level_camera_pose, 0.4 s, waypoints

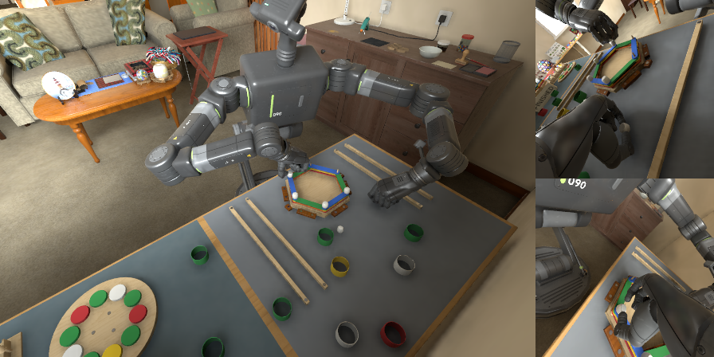R 60 586 614, 0 100 0, 78 0 63, 10, tips 18 29 106, 18 64 108, 6 43 73, -10 40 63, -22 39 59. L 348 639 523, 0 100 0, 100 0 -2, 5, tips 17 -32 106, 18 -60 108, 7 -43 68, -10 -40 60, -21 -40 55. Base. Camera 637, -2 70 71, 100 3 0
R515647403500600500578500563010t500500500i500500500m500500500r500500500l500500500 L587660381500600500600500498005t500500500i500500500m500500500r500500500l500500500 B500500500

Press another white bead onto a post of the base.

R515645403500600500578500563001t500505500i501492500m499500501r500500502 L587660381500600500600500498000t500495498i501507497m500500496r500500498l500499497
